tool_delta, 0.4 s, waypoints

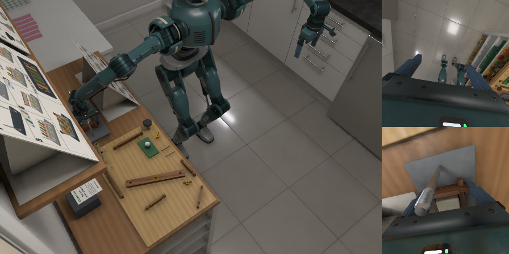R -503 1348 983, 0 100 0, -82 0 -57, 104. L 525 1012 1170, 0 100 0, -76 0 -65, 110. Base. Camera 1403, 1 81 59, 100 -1 0

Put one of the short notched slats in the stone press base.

R500500501500500500506 L500500500 B500500500
